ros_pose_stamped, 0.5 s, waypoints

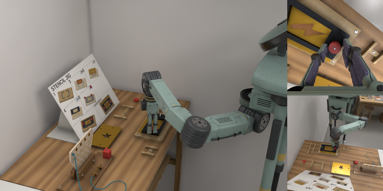R 648 134 53, 0 0 -100, -68 74 0, 37. Base. Camera -103 1495 1048, 44 -76 -47, -86 -51 1
pose: {position: {x: 0.6480, y: 0.1337, z: 0.0533}, orientation: {x: 0.362, y: -0.932, z: 0.002, w: 0.001}}
gripper: {position: 0.0373}
base: {forward: 0.0000, left: 0.0000, turn_left: 0.000}

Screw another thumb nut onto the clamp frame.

pose: {position: {x: 0.6568, y: 0.1245, z: 0.0761}, orientation: {x: 0.393, y: -0.920, z: 0.001, w: 0.000}}
gripper: {position: 0.0540}
base: {forward: -0.0002, left: -0.0001, turn_left: 0.000}
